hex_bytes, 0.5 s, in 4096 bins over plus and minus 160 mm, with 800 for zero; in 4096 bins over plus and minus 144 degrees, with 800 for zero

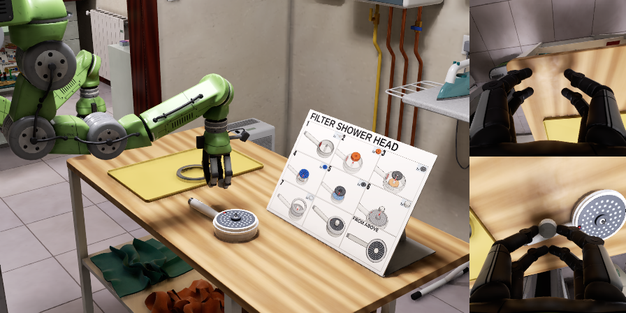R -51 712 1563, 0 100 0, 32 0 -95, 24, tips 18 -20 147, 18 20 146, -18 8 142, -18 -6 142. L -470 746 1982, 0 100 0, 89 0 46, 50, tips 18 33 147, 18 -33 147, -18 -33 147, -18 33 147. Base. Camera 806, 0 38 93, 100 0 0

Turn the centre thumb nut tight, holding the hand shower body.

7F980E7FB801801800ED980080080080080C80A8008008008008008007F37F37F47FF8018009A680080080080080080080080080080080080086D51479C
